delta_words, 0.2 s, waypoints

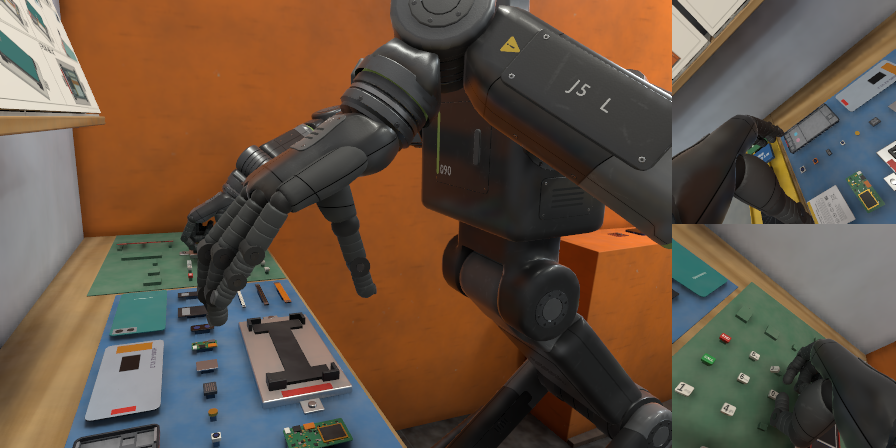R -278 290 933, -5 100 -2, -96 -5 -28, 4, tips 18 33 106, 18 61 107, 7 43 74, -10 40 66, -21 39 59. L -28 129 324, 0 100 0, 95 0 30, 96, tips 15 12 123, 21 -106 124, 4 -106 125, -13 -107 122, -28 -104 102. Base. Camera 316, 1 23 97, 100 -3 0

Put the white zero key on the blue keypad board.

R left 1 down 9 tipaway 0t500500500i500500500m500500499r500500499l499500499 L right 0 B500500500
